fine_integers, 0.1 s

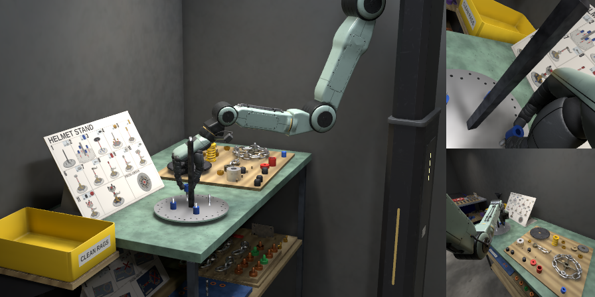R 487 478 74, 3 4 -100, 71 71 5, 5, tips 21 38 148, 21 71 150, 9 54 76, -13 51 68. Camera -607 2163 763, 48 -84 -27, -87 -49 0
48720,47798,7427,11945,28858,761,510,2131,3840,14818,2133,7135,15005,855,5386,7608,-1339,5129,6774

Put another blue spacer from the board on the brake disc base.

48726,47810,5314,11943,28854,775,0,2131,4140,14718,2133,6735,14905,852,5303,7653,-1334,5048,6816
